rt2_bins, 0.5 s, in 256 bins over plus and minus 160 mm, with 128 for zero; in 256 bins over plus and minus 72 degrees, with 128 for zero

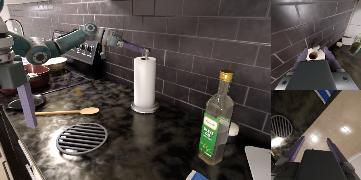R 295 23 231, 0 0 -100, 0 -100 0, 80. L 453 588 282, 92 20 -33, 21 -98 0, 56. Camera 555 -212 436, -15 91 -39, 99 16 0

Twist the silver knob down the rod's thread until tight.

0 128 128 128 128 128 128 0 79 118 136 128 128 128 75
